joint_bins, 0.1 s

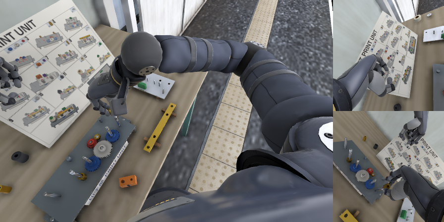R joints 69 31 -66 129 61 -80 33, 410 8 987, 2 1 -100, 55 84 2, 8, tips 14 34 124, 24 57 125, 5 58 125, -10 43 56, -22 42 51. L joints 71 54 -51 124 63 -92 49, 509 200 1052, 0 0 -100, -98 17 0, 11, tips 18 -29 106, 18 -65 108, 7 -44 74, -10 -40 66, -22 -39 60. Torso joints 671. Base. Head -25 57. Camera 125 -29 1369, 49 -23 -84, -42 -91 0

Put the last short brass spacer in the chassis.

127 128 127 128 126 129 128 0 128 128 128 128 128 128 128 128 128 128 128 128 128 128 128 128 128 128 128 128 128 128 28 128 128 128 128 128 128 128 128 128 128 128 128 128 128 128 128 128 128 128 128 128
